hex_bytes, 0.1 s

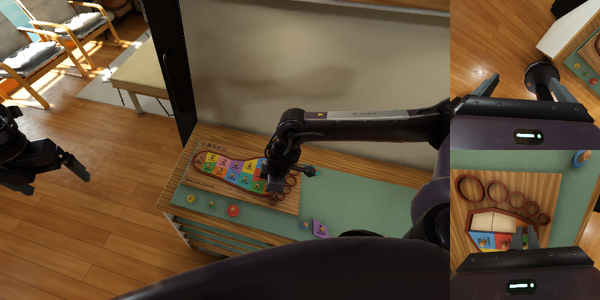R 153 635 298, 0 100 0, -16 0 -99, 11. L -385 422 209, 0 100 0, 96 0 29, 110. Base. Camera 678, 0 81 58, 100 0 0

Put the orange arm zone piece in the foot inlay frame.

800800800800800800C46800800800800800800000800800800
